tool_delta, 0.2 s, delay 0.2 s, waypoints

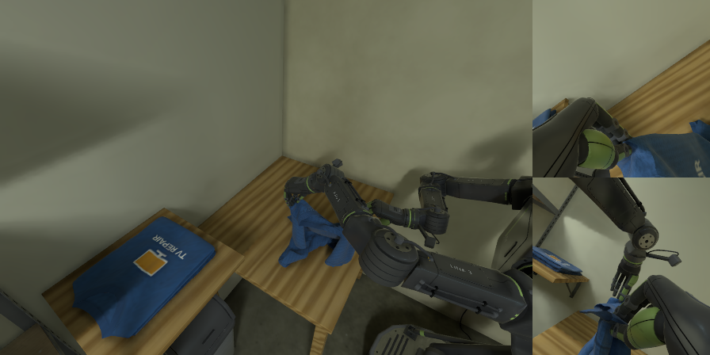R 287 639 582, -72 67 14, -62 -73 29, 1, tips 14 37 125, 21 52 126, 4 54 126, -12 47 122, -28 49 109. L 95 639 707, -5 99 15, 79 13 -60, 0, tips 15 -40 125, 22 -52 126, 5 -50 125, -13 -47 121, -28 -49 109. Base. Camera 1745, -1 60 80, 100 2 0

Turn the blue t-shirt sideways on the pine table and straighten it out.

R482565429500499501499t504535483i498480491m501490495r500501500l500500500 L538485411502502501500t505468484i496520491m500508496r500500500l500500500 B500500500
